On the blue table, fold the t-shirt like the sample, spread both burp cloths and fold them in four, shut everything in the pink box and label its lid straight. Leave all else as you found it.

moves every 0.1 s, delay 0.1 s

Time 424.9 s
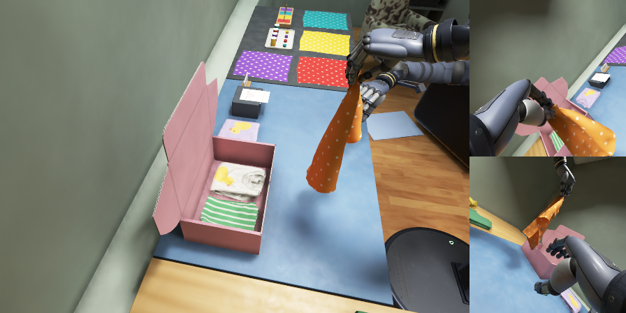C547 R602653437450571451449430451070t515504624i521589625m504589625r487590622l473592608e710652499 L563583384470593522575537445000t517462625i522448626m506448627r487453621l473451609e627585296

hold
hold
hold
hold
hold
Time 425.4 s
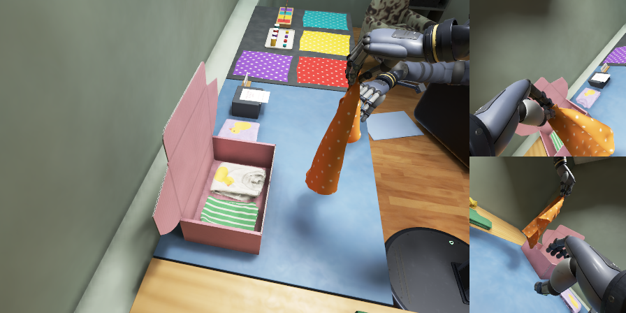C547 R602653437449571451449430451070t515504624i521589625m504589625r487590622l473592608e710652499 L563583384470593522575537445000t517462625i522448626m506448627r487453621l473451609e627585296

hold
hold
hold
hold
hold
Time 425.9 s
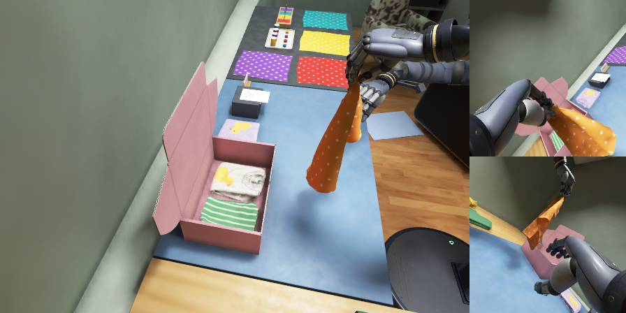C547 R602653437450571451449430451070t515504624i521589625m504589625r487590622l473592608e710652499 L563583384470593522575537445000t517462625i522448626m506448627r487453621l473451609e627585296

hold
hold
hold
hold
hold
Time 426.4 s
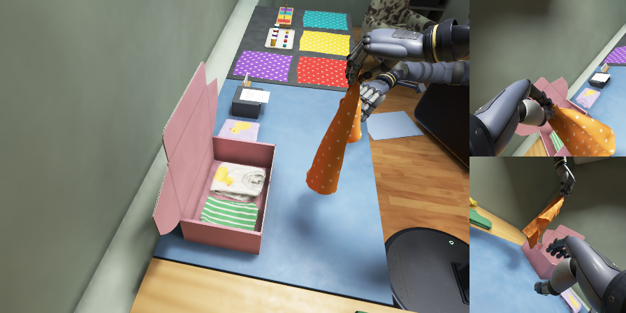C547 R602653437449571451449430451070t515504624i521589625m504589625r487590622l473592608e710652499 L563583384470593522575537445000t517462625i522448626m506448627r487453621l473451609e627585296

hold
hold
hold
hold
hold
hold
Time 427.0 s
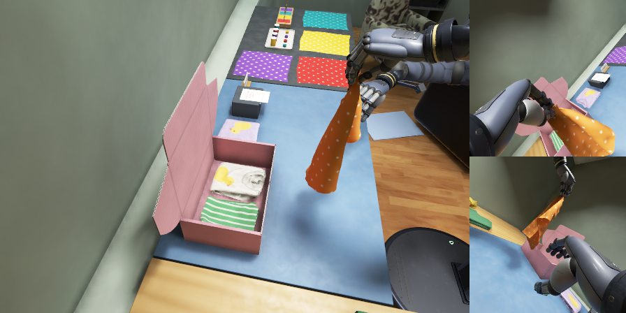C547 R602653437450571451449430451070t515504624i521589625m504589625r487590622l473592608e710652499 L563583384470593522575537445000t517462625i522448626m506448627r487453621l473451609e627585296

hold
hold
hold
hold
hold
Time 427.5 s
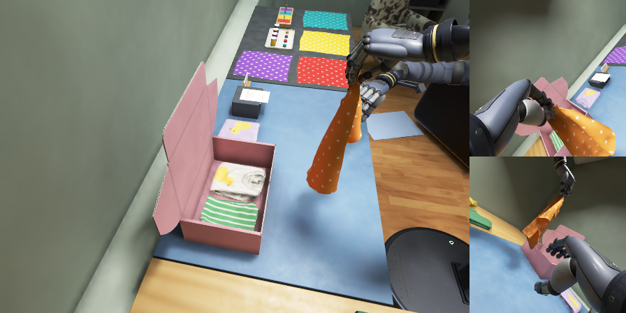C547 R602653437450571451449430451070t515504624i521589625m504589625r487590622l473592608e710652499 L563583384470593522575537445000t517462625i522448626m506448627r487453621l473451609e627585296

hold
hold
hold
R498500496505505500500t500506500i500495500m500496500r500496500l500496501
R497499492509510500500t500512500i500488500m500488500r500488500l500488501
R497497491510511500500i500495500m500497500r500494500l500494500
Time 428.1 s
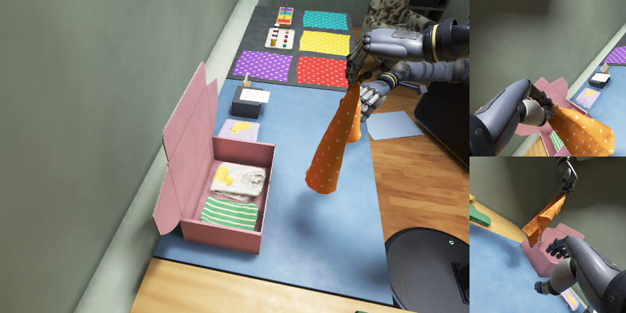C547 R601653436447574457446432450064t515507624i521586625m504587625r487587622l473589609e710650500 L563583384470593522575537445000t517462625i522448626m506448627r487453621l473451609e627585296

R498497491509510500500t500502500i500498500m500498500
R497498491509510500500t500502500i500498500m500498500r500497500l500498500
R495499491510511500500t501517498i500489499m500492499
R494498492511512500500t500503500i500496500m500496500
R495497492511512500500t500511498i500494499m500496499
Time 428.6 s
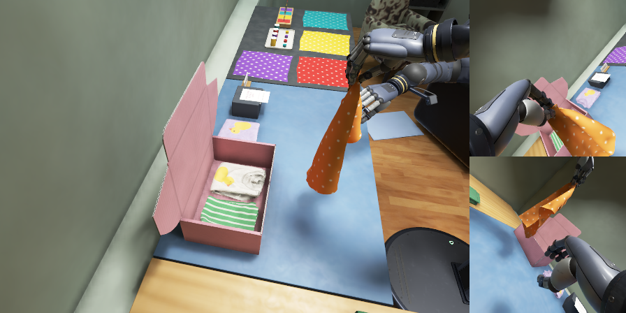C547 R599653432442579482436442450038t516523624i521575625m504577625r487579622l473581609e705650499 L563583384470593522575537445000t517462625i522448626m506448627r487453621l473451609e627585296

R495497491510512500500t499493501i500503501m500501501
R494498490510512500500
R494499490511511500500
R494499490511511500500i500501500
R494499490511511500500e473505479
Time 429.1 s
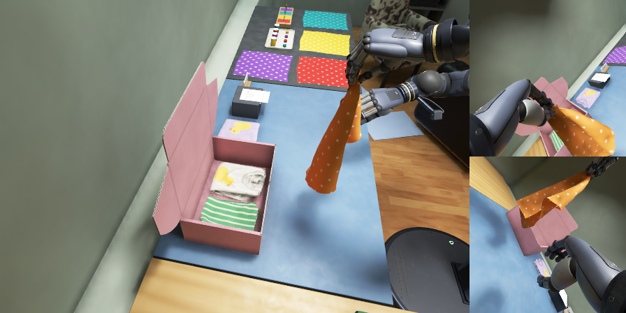C547 R596652428441580511426451455045t515517624i521577626m504578626r487578622l473580609e693659488 L563583384470593522575537445000t517462625i522448626m506448627r487453621l473451609e627584296

R494499489511511499500
R494499490510512499500
R494499490510512500500
R493499489511511500500
R493499489511510499500
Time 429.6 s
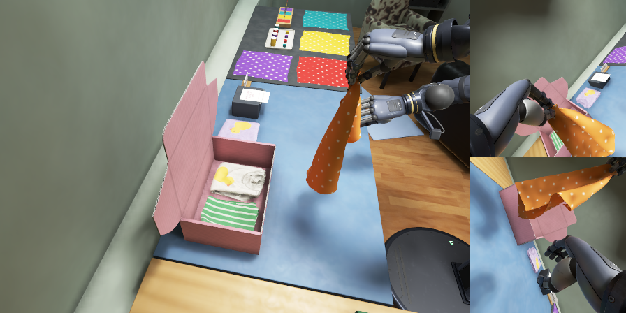C547 R593651423447576538416459464046t515517624i521577626m504578626r487578622l473580609e679662475 L563583384470593522575537445000t517462625i522448626m506448627r487453621l473451609e627585296

R493499489511510497500
R492499489511510496500
R492498489511509496500
R492499490511509496500
R491499490511509495500
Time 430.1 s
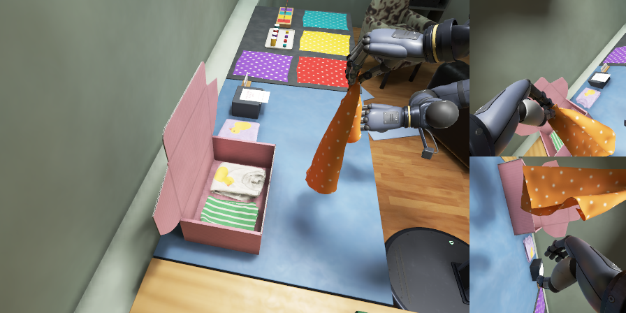C547 R589650419460568562408471473046t515517624i521577626m504578626r487578622l473580609e665659461 L563583384470593522575537445000t517462625i522448626m506448627r487453621l473451609e627584296

R491499489511509495500
R491499489511509495500
R491500489511509495500
R491500489511509496500
R491500490511509496500
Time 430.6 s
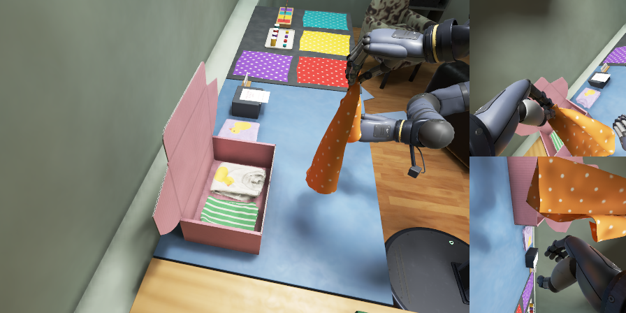C547 R585650414479556580402485485046t515517624i521577626m504578626r487578622l473580609e655652446 L563583384470593522575537445000t517462625i522448626m506448627r487453621l473451609e627585296

R490500489511509495500e485480475
R490499489511509495500e485475476
R490499490511509496500e487475475
R490500490511509496500e489475472
R490500489511509495500e492476468
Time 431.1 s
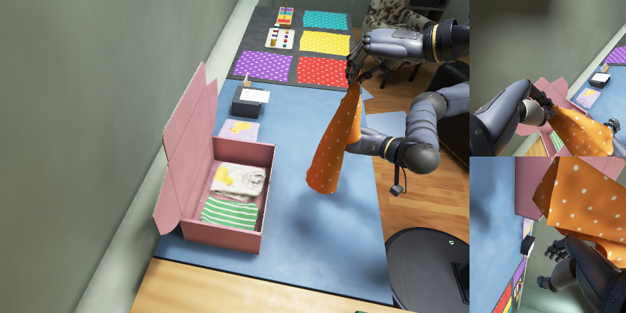C547 R580649408498538593400495501046t515517624i521577626m504578626r487578622l473580609e648641432 L563583384470593522575537445000t517462625i522448626m506448627r487453621l473451609e627584296

R490500489510509495500e495478464
R493500493506506497500e498486475
Re500495492
hold
R501500502500499500500
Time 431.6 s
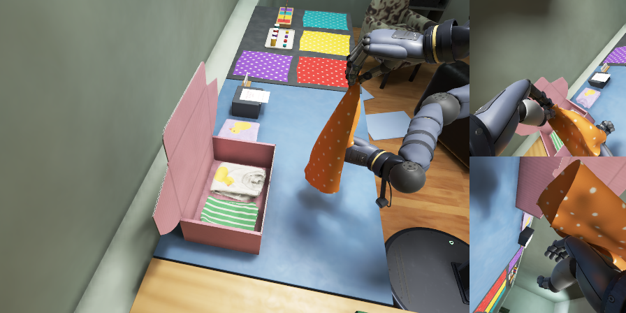C547 R577648405511526596401500511046t515517624i521577626m504578626r487578622l473580609e645632418 L562583384470593522575537445000t517462625i522448626m506448627r487453621l473451609e627585296

L500500500
hold
hold
hold
hold
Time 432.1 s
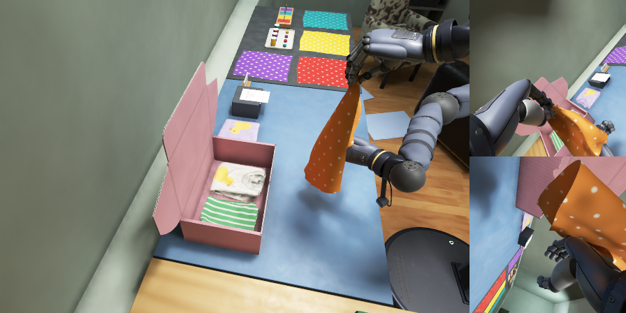C547 R577648405510526596401500510046t515517624i521577626m504578626r487578622l473580609e645632418 L562583384470593522575537445000t517462625i522448626m506448627r487453621l473451609e627584296

hold
hold
hold
hold
hold
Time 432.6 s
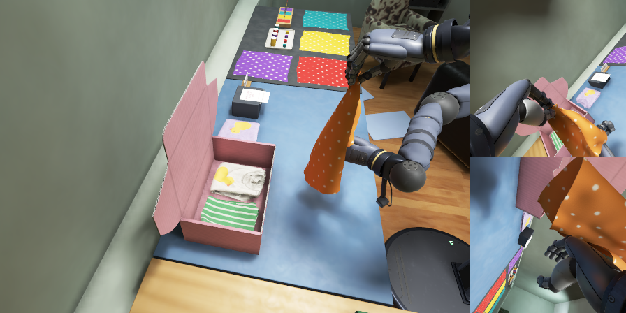C547 R577648405510526596401500510046t515517624i521577626m504578626r487578622l473580609e645632418 L562583384470593522575537445000t517462625i522448626m506448627r487453621l473451609e627584296

R508501509493498501500e505521518
R516501519486496503500e512540533
R519500527483495504500e516542537
R519499527483495504500e516532534
R518500524483496504500
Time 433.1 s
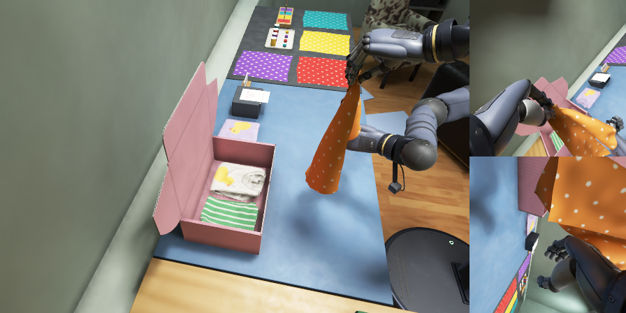C547 R583649413502545589400497504046t515517624i521577626m504578626r487578622l473580609e649645429 L562583384470593522575537445000t517462625i522448626m506448627r487453621l473451609e627584296

R516500520484496504500
R514500518484495503500
R512499516483495503500
R510499514483495504500
R508499510484496503500
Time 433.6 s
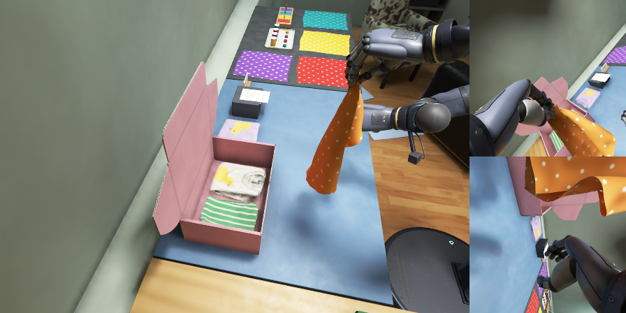C547 R590650422490571570401490496046t515517624i521577626m504578626r487578622l473580609e658656445 L562583384470593522575537445000t517462625i522448626m506448627r487453621l473451609e627584296

R505499506483497502500
R502499504483498501500
R501498503483498500500
R500498502482499500500e503502507
R500499502482500499500e502498512
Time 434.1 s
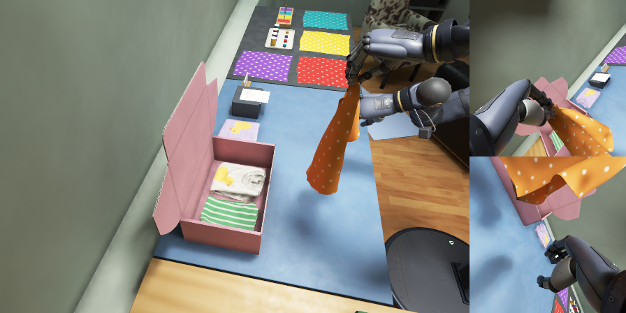C547 R592650424485589543401486495046t515517624i521577626m504578626r487578622l473580609e663662449 L562583384470593522575537445000t517462625i522448626m506448627r487453621l473451609e627584296

R500499503482500498500e503498513
R500499502482499499500e504499513
R500499501482499499500e505500514
R499500501482500499500e506500513
R499500501482500499500e507501512
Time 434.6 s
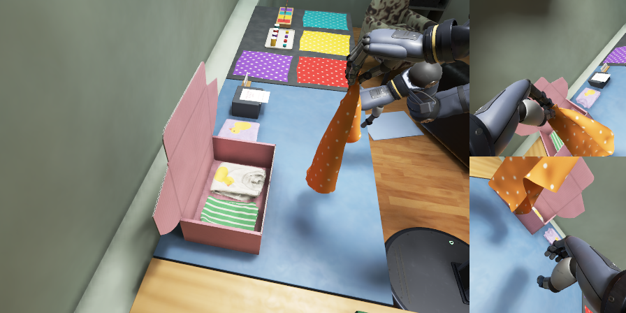C547 R592650423487599510401487498046t515517624i521577626m504578626r487578622l473580609e665661456 L562583384470593522575537445000t517462625i522448626m506448627r487453621l473451609e627585296

R500500501482499499500
R500500501482499499500
R499500500482500498500
R499500500482500498500
R499501500482500499500
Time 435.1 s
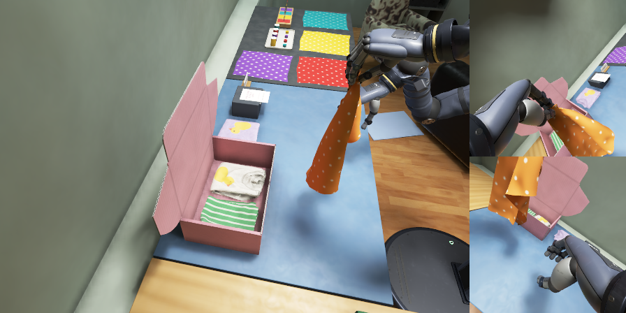C547 R591650422490597477400490502046t515517624i521577626m504578626r487578622l473580609e669664457 L563583384470593522575537445000t517462625i522448626m506448627r487453621l473451609e627585296

R498501499482500500500e510508503
R497501498482500500500e511505508
R496501498482501500500
R494501496482501500500
R493501493482501499500e506507496
